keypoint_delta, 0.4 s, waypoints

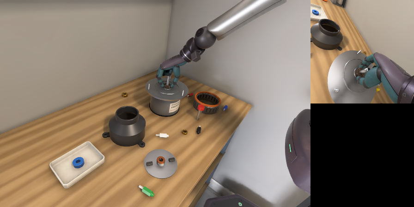R 83 358 646, 1 100 1, -98 1 18, 25, tips 15 27 124, 23 66 125, 6 67 126, -10 40 64, -21 40 58. Base. Camera 483, 5 58 81, 100 -8 0

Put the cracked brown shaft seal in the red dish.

R500491500485499503516499498t502526491i499488496m499483493r500500496l501500497 B500500500
